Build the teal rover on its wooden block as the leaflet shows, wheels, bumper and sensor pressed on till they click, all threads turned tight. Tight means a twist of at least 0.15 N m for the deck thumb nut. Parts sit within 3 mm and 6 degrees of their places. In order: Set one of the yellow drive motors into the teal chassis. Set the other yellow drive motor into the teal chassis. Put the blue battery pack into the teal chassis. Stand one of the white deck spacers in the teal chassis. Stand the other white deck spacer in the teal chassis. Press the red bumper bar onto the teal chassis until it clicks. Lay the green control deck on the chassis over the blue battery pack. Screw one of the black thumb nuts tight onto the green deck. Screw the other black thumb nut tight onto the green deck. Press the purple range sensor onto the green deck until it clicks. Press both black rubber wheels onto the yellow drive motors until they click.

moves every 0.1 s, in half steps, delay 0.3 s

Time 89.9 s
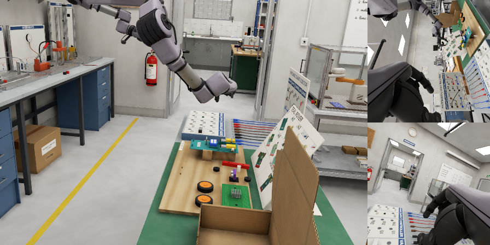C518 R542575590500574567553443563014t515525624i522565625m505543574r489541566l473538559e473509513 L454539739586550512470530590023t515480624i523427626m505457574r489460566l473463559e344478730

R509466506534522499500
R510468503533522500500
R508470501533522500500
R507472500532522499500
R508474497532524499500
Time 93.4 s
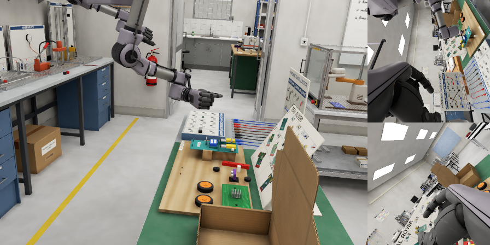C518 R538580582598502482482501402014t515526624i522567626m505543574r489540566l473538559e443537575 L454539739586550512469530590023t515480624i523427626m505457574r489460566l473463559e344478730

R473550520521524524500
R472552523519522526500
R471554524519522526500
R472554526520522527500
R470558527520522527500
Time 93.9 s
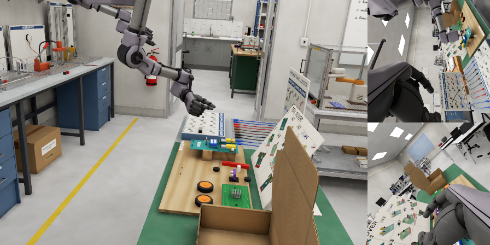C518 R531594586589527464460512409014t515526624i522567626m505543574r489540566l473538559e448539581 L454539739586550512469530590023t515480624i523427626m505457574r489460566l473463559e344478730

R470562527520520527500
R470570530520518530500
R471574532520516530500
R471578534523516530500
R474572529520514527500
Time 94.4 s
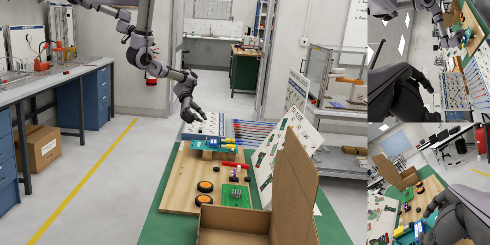C518 R522610593572554455440515421014t515526624i522567626m505543574r489540566l473538559e458540586 L454539739586550512469530590023t515480624i523427626m505457574r489460566l473463559e344478730

R480560523517512522500
R486538515512508516500
R492518506
hold
hold
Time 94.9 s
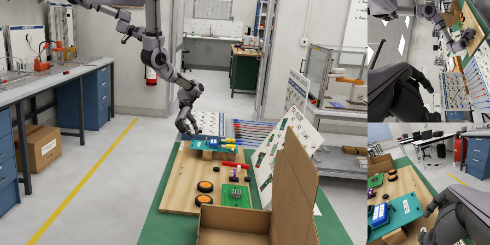C518 R514629600552574458428511432014t515526624i522567626m505543574r489540566l473538559e471540592 L454539739586550512469530590023t515480624i523427626m505457574r489460566l473463559e344478730

hold
R502512493
R505524484500502500500
R511530482
R514528485
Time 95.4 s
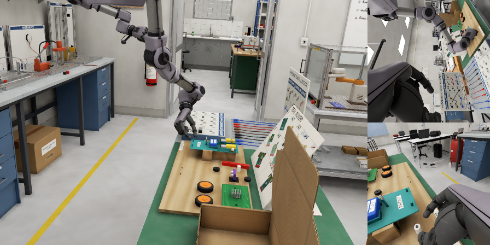C518 R514630601550576459427511432014t515526624i522567626m505543574r489540566l473538559e472540591 L454539739586550512469530590023t515480624i523427626m505457574r489460566l473463559e344478730

R513524488
R510518490
R506510495
hold
hold
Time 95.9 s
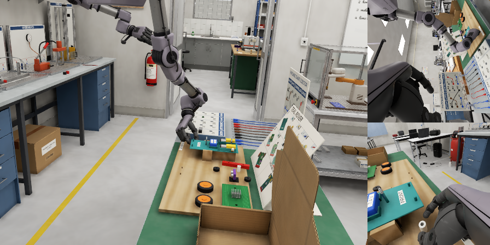C518 R517638596550576458427511433014t515526624i522567626m505543574r489540566l473538559e482538594 L454539739586550512469530590023t515480624i523427626m505457574r489460566l473463559e344478730

Rt500502500i500498500
Rt500505500i500495500
Rt500505500
Rt500504500i500495500
Rt500504500i500495500
Rt500504500i500495500
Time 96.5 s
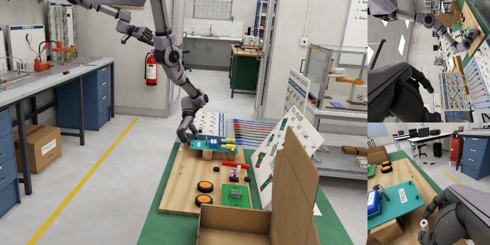C518 R517638596549576458427511433011t515528624i522565626m505543574r489540566l473538559e482538595 L454539739586550512469530590023t515480624i523427626m505457574r489460566l473463559e344478730

Rt500504500i500494500
Rt500501499i500498499
Rt500505498i499494497m500500499r500500498l500500499
Rt501509497i499492496m500500497r500500497l500500497
Rr500500497
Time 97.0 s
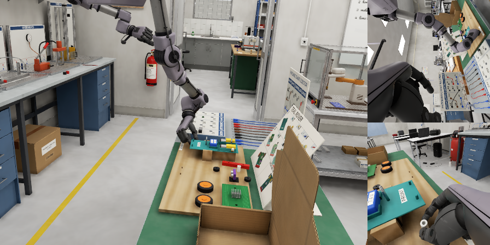C518 R517638596549576458427511433003t515533625i521558626m505543574r489540566l473538559e482538594 L454539739586550512469530590023t515480624i523427626m505457574r489460566l473463559e344478730

Rm500500497r500500497l500500498
Rm500500497r500500497l500500498
Rm500500497r500500497l500500498
Rm500500497r500500497l500500498
R500498500
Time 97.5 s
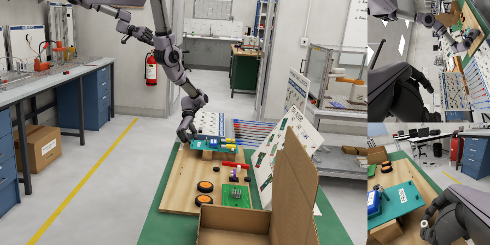C518 R517638596549576458427511433002t514534624i521557625m505543571r489540562l473538556e482538594 L454539739586550512469530590023t515480624i523427626m505457574r489460566l473463559e344478730

R498484501t502508498m500500497r500501497l500501498
R497468502
R491450504500498500500m500500497l500501498
R490436503500494500500m500501498r500501499l500501498
R500428483500488500500
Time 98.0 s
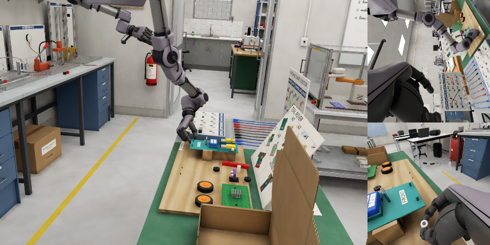C518 R517635596549577458426511433002t514534624i521557625m505543566r488541557l473539553e478539591 L454539739586550512470530590023t515480624i523427626m505457574r489460566l473463559e344478730

R519424458499482498500
R534428439499476498500m500501499r500502499l500501500
R539440433499472498500
R543456427499470498500
R541474429499470498500
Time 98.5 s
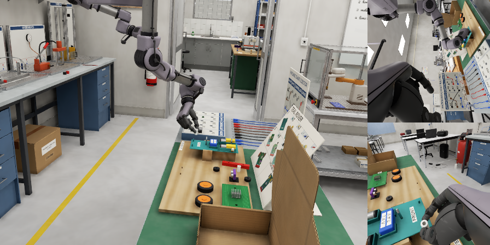C518 R519617590553577466435511425002t514534624i521557625m505545563r488542556l472540551e462541576 L454539739586550512470530590023t515480624i523427626m505457574r489460566l473463559e344478730

R530502447499478498500
R515524474499490498500
R506524491499496498500
hold
hold
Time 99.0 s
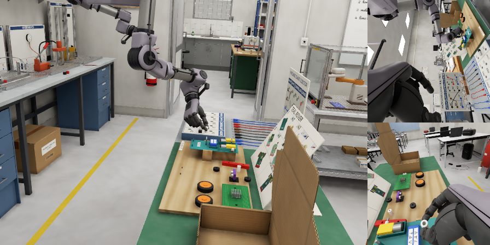C518 R528613576560577477452512413002t514534624i521557625m505545563r488543555l472540551e461538559 L454539739586550512470530590023t515480624i523427626m505457574r489460566l473463559e344478730

hold
R500504500498500501500
R500508500497500500500
R500512500497500500500
R498512501
R500516500
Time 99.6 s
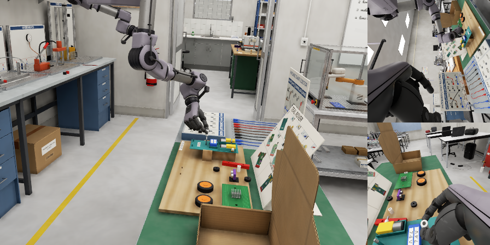C518 R528615576560577477453511413002t514534624i521557625m505545563r488543555l472540551e461539560 L454539739586550512469530590023t515480624i523427626m505457574r489460566l473463559e344478730

R499522498
R499524498
R500522500
R500522500
R499522498
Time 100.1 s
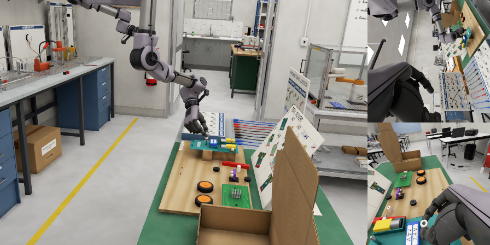C518 R528619576560576476453510413003t515534624i521557625m505545563r488543555l472540551e462539562 L454539739586550512469530590023t515480624i523427626m505457574r489460566l473463559e344478730

R499522498
R500520500
R500512500
hold
hold
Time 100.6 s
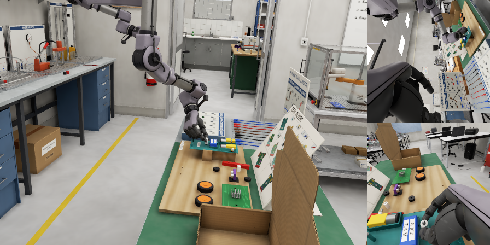C518 R528625576560576476453510412003t515534624i521557625m505545563r488543555l472540551e465540566 L454539739586550512469530590023t515480624i523427626m505457574r489460566l473463559e344478730

Rt502506498i500495498
Rt501502500i500498500
Rt500499500i500501500
hold
Rt499499500
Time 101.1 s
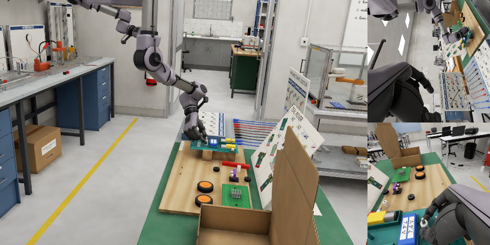C518 R528626576560576476453510413003t516534624i521558625m505545563r488543555l472540551e465540566 L454539739586550512469530590023t515480624i523427626m505457574r489460566l473463559e344478730

Rt500499500i500501500
Rt500497500i500503500
Rt500494500i501507500m500499503r500499503l500499502
Rt500495500m500498507r500499505l500499504
Ri500505501m500498507r500499505l500499504
Rm500500506r500499505l500499504
Rm500500505r500499505l500499504
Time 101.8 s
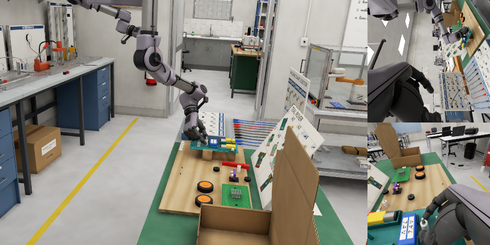C518 R528626576560576476453510413013t515527624i522565625m505544566r488542558l472540553e465540566 L454539739586550512469530590023t515480624i523427626m505457574r489460566l473463559e344478730

Rr500498504l500499503
Rm500500502r500499503l500499502
hold
R500498500
R496484501
R490468503500498500500
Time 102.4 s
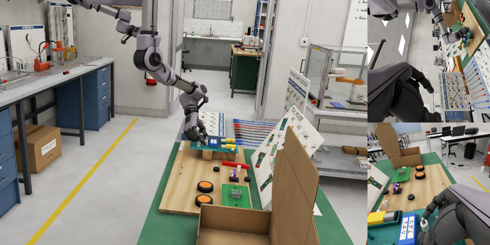C518 R528626576560576476453510413014t515526624i522567626m505543574r489540566l473538559e465540566 L454539739586550512469530590023t515480624i523427626m505457574r489460566l473463559e344478730

R484458505500492503500
R485452506499484506500
R488452507500478510500
R492458506500472510500
R494462505500468510500
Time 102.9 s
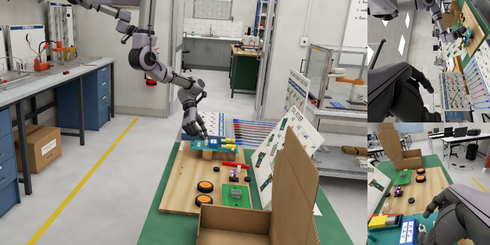C518 R525618577560578480458509410014t515526624i522567626m505543574r489540566l473538559e458539562 L454539739586550512470530590023t515480624i523427626m505457574r489460566l473463559e344478730

R494466505498470511500
R495472504500474510500
R498478504499482506500
R498488501500490503500
hold
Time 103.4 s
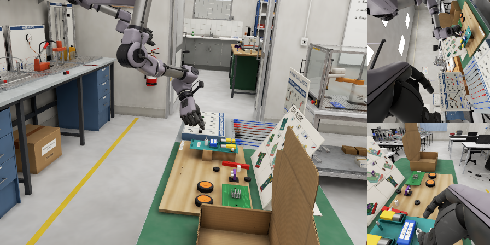C518 R523609579555583493479506402014t515526624i522567626m505543574r489540566l473538559e451536555 L454539739586550512470530590023t515480624i523427626m505457574r489460566l473463559e344478730

R500500500
hold
B500499500
B500492500
B500480500
B500466500
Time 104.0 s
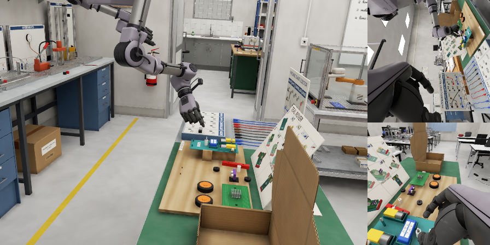C518 R523607579554584497485506401014t515526624i522567626m505543574r489540566l473538559e449534552 L454539739586550512469530590023t515480624i523427626m505457574r489460566l473463559e344478730

B500454500
B500444501
B500438501
B500436501
B500438500
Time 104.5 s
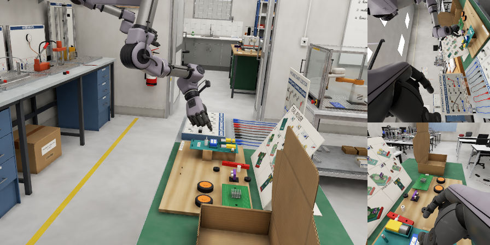C518 R532607568554584496485506401014t515526624i522567626m505543574r489540566l473538559e457534543 L463539728586550512470530590023t515480624i523427626m505457574r489460566l473463559e352478720

B500444501
B500454501
B500465501
B500479500
hold
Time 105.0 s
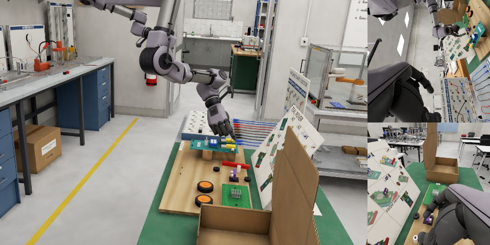C518 R554607541554584497485506401014t515526624i522567626m505543574r489540566l473538559e480534514 L484539701586550513469530590023t515480624i523427626m505457574r489460566l473463559e374478691

hold
hold
hold
hold
hold
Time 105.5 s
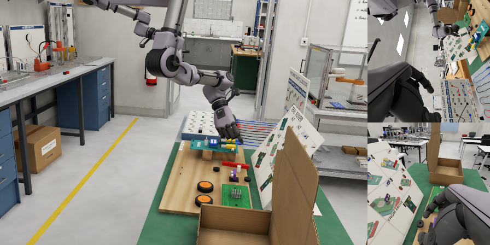C518 R557607538554584497485506401014t515526624i522567626m505543574r489540566l473538559e483534510 L487539697586550513469530590023t515480624i523427626m505457574r489460566l473463559e377478687

R498514501500494503500
R498532501499486506500
R496550501502478509500
R496560501501472512500
R493566500500468513500
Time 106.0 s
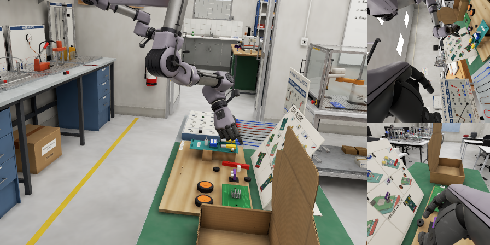C518 R557610538552585499490505401014t515526624i522567626m505543574r489540566l473538559e483535510 L487539697586550513469530590023t515480624i523427626m505457574r489460566l473463559e377478687

R494566502500468513500
R495554504502474509500
R498540501500482507500
R498522501501490504500
hold
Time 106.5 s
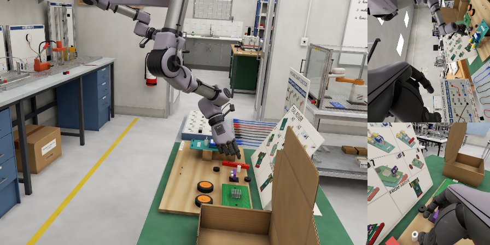C518 R555626539542590511515505401014t515526624i522567626m505543574r489540566l473538559e485535510 L487539697586550513469530590023t515480624i523427626m505457574r489460566l473463559e377478687

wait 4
R498500501
hold
hold
R500498500
hold
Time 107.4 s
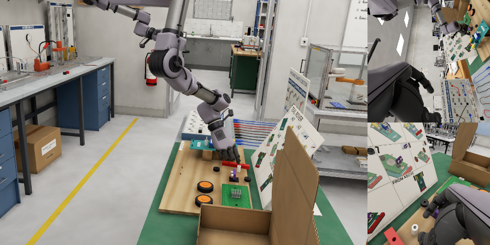C518 R555629539540591513519506402014t515526624i522567626m505543574r489540566l473538559e485535511 L487539697586550513469530590023t515480624i523427626m505457574r489460566l473463559e377478687

hold
R511510502
R520522503
R522530503
R514532502
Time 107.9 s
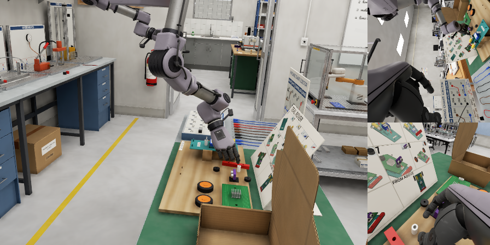C518 R555630539540591513519506402014t515526624i522567626m505543574r489540566l473538559e486535511 L487539697586550513469530590023t515480624i523427626m505457574r489460566l473463559e377478687

R510528503
R504522502
hold
R500504500
hold
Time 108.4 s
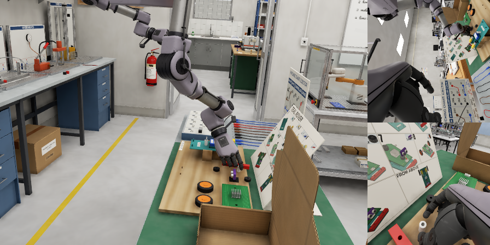C518 R559637540540590514519506402014t515526624i522567626m505543574r489540566l473538559e492538516 L487539697586550513469530590023t515480624i523427626m505457574r489460566l473463559e377478687

Rt500503500i500495500
Rt500505500i499494500
Ri499493499
Rt500504500i499493499
Rt500504500i500494500
Rt500504500
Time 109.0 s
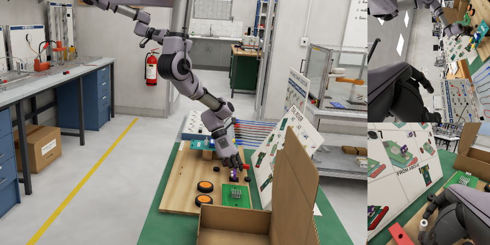C518 R559638540540591513519506402009t515529624i522562626m505543574r489540566l473538559e492538516 L487539697586550513469530590023t515480624i523427626m505457574r489460566l473463559e377478687

Rt500501499i500499499
Rt501505498i500495497m500500499r500500499l500500499
Rt501508497i499492496m500500497r500500497l500500497
Rt501508498
Rm500500497r500500497l500500498
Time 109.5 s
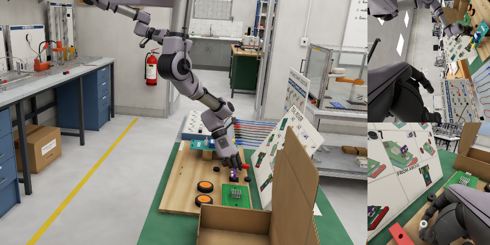C518 R559638540540591513519506402004t515532624i521557626m505543574r489540566l473538559e492538516 L487539697586550513469530590023t515480624i523427626m505457574r489460566l473463559e377478687

Rm500500497r500500497l500500498
Rm500500497l500500498
Rm500500497r500500497l500500498
hold
R500488500m500500497r500501497l500501498
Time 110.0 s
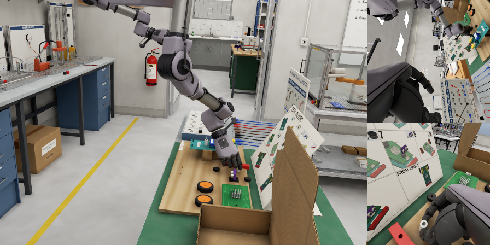C518 R559638540540591513519506402002t515533624i521556625m505543569r489540561l473538555e492538516 L487539697586550513469530590023t515480624i523427626m505457574r489460566l473463559e377478687

R500470500
R499450508497494500500m500500497r500501498l500501498
R496438525499482498500
R494436542500472500500
R496444551500466500500m500501499r500501499l500501499
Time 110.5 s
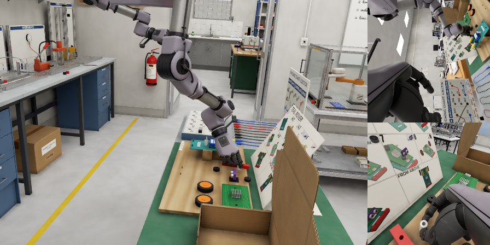C518 R559633540540591513520506402002t514533624i521556625m505543565r488541557l473539552e489537513 L487539697586550513469530590023t515480624i523427626m505457574r489460566l473463559e377478687

R496452558499462498500
R495458559500460497500
R493462558502460499500
R496466558500460500500
R496472558500460500500
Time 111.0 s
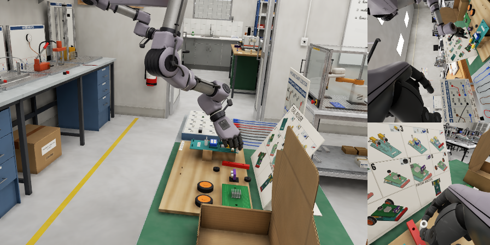C518 R558619552535591523546505411003t514533624i521556625m505544563r488543556l472540551e479534511 L487539697586550513469530590023t515480624i523427626m505457574r489460566l473463559e377478687

R495478559502462499500
R496492548502468499500
R497512532502478499500
R499518518500486500500
R500512507
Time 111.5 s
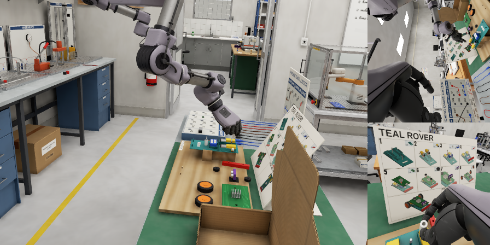C518 R556611568525591534574505432003t514533624i521556625m505544563r488543556l472540551e475533512 L487539697586550513469530590023t515480624i523427626m505457574r489460566l473463559e377478687

hold
R499500498
hold
R499502498502500499500
R502506499502502499500
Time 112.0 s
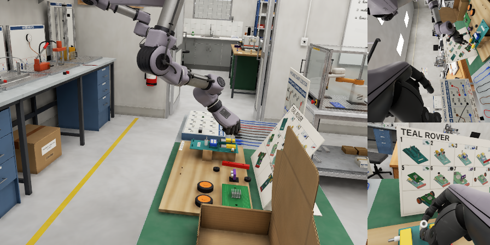C518 R556614571522591536579505439003t514533624i521556625m505544563r488543556l472540551e475533513 L487539697586550513469530590023t515480624i523427626m505457574r489460566l473463559e377478687

R500510497
R502512499
R500514500
R500518500
R500522500
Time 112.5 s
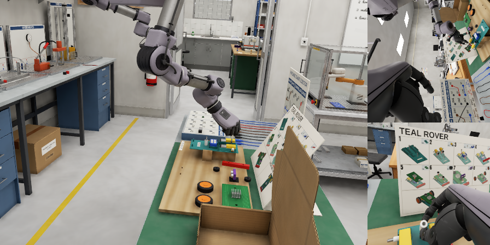C518 R556615571523590536579505438003t514533624i521556625m505544563r488543556l472540551e476534514 L487539697586550513469530590023t515480624i523427626m505457574r489460566l473463559e377478687

R500524500
R500524500
R500522500
R499522498t503507498m500501500l500501500
R499520498
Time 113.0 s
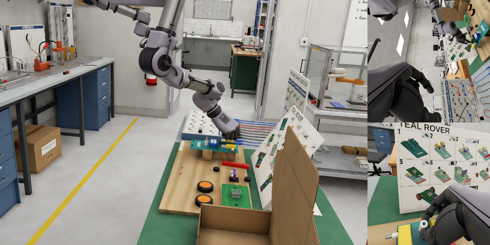C518 R556620571523590536578505438003t515533624i521556625m505544563r488543556l472540551e477534515 L487539697586550513469530590023t515480624i523427626m505457574r489460566l473463559e377478687

R500516500
hold
hold
hold
Rt501506499i500495499
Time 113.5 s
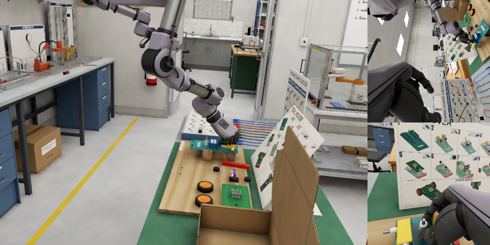C518 R556625571523590536578505438003t516533624i521556625m505545563r488543556l472541551e479536518 L487539697586550513469530590023t515480624i523427626m505457574r489460566l473463559e377478687

Rt500502500i500498500
Rt500499500i500500499
Ri500500499
Rt500499500i500501500
Rt500499500i500501500
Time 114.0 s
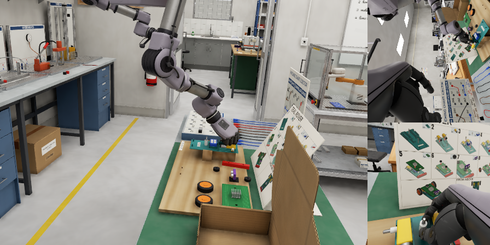C518 R556625571523590536578505438004t516532624i521557625m505545563r488543556l472541551e479536518 L487539697586550513469530590023t515480624i523427626m505457574r489460566l473463559e377478687

Rt500497500i500503500
Rt500495500i501507500m500499503r500499503l500499502
Ri501507501m500498507r500498506l501498505
Rm500498507r500498507l501497505
Ri500503500m500500506r500499505l500498505
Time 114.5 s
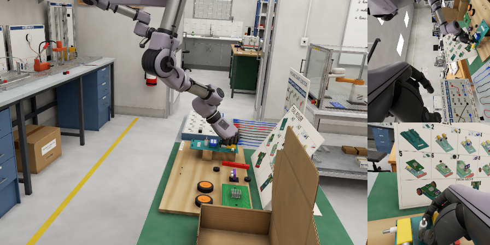C518 R556625571523590536578505438009t516529624i522560625m505545563r488543556l472541551e479536518 L487539697586550513469530590023t515480624i523427626m505457574r489460566l473463559e377478687

Rm500500505r500500504l500499504
Ri500501500
Rr500500502
hold
R499496498
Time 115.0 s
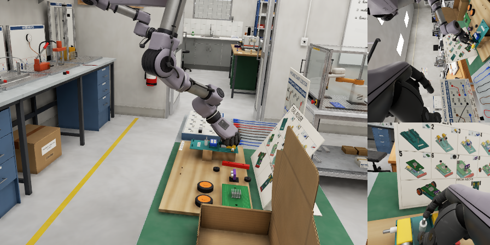C518 R556625571523590536578505438014t516526624i522567625m505543572r489540564l473537558e479536518 L487539697586550513469530590023t515480624i523427626m505457574r489460566l473463559e377478687

R498480497
R497460492t500501500i500499500
R501436492500498497500t500503499i500497499
R508422491500496493500t500507498i499493498m500500497r500500497l500501498
R526438495498490484500t499500500i500500501m500500501r500499500l500500501
R544462495497484472500t500502500i500498500m500501500r500500499l500501500
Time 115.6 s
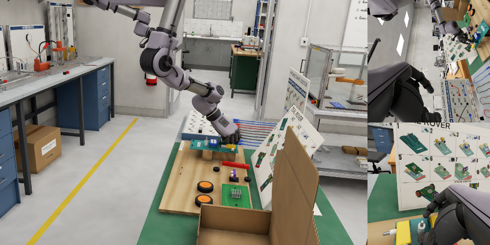C518 R555620570523590536579504438014t516526624i522566625m505543574r489540566l473537559e476534513 L487539697586550513469530590023t515480624i523427626m505457574r489460566l473463559e377478687

R552476496496478468500t500505500i499495499m500500497r500500497l500500498
R546482498496476471500t500498501i500502500m500500501r500500501l500500501
R542482503494476472500
R538482504494474472500l500500502
R533484508495472474500
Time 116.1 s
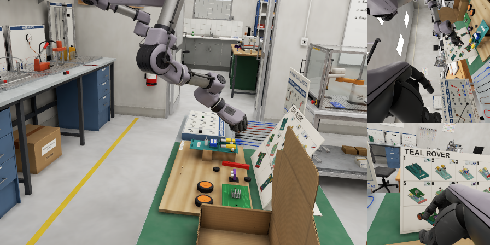C518 R565607568535586538585487449005t515532623i522560624m505544571r489540563l473538558e477532508 L487539697586550513469530590023t515480624i523427626m505457574r489460566l473463559e377478687

R528486507495470476500
R523488510493468478500
R518490511493468480500
R514492512491468482500
R511494512491468484500
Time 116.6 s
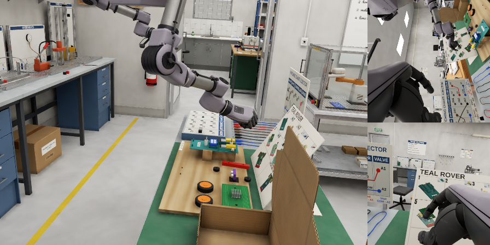C518 R574602570544578544590465473012t515527624i522566625m505543575r489540566l473538560e481532505 L487539697586550513469530590023t515480624i523427626m505457574r489460566l473463559e377478687

R504498509488468487500
R503502508488466487500
R499506506488466491500
R496510505485466494500
R494512499484466495500e514498489
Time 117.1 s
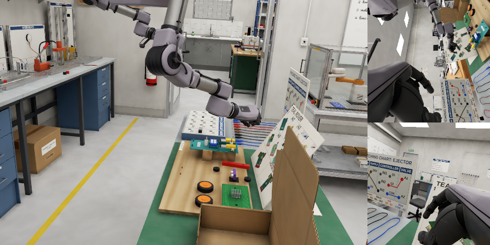C518 R577601573541577549587451504012t515527624i522566625m505543575r489540566l473538560e485532502 L487539697586550513469530590023t515480624i523427626m505457574r489460566l473463559e377478687

R490516497483466498500e521496484
R487520492482468499500
R490522487482468499500
R487526482478468501500
R487526480477470502500
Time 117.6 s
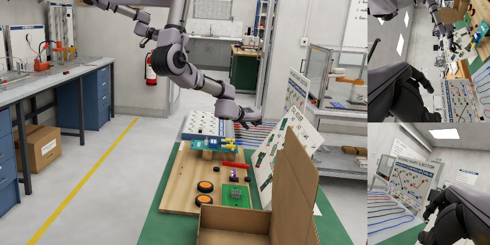C518 R575604574531581550579449534012t515527624i522566625m505543575r489540566l473538560e489531500 L487539697586550513469530590023t515480624i523427626m505457574r489460566l473463559e377478687

R485530474475470504500
R489530468474472505500
R491530462472474506500
R489528458472476506500
R490528450470476507500
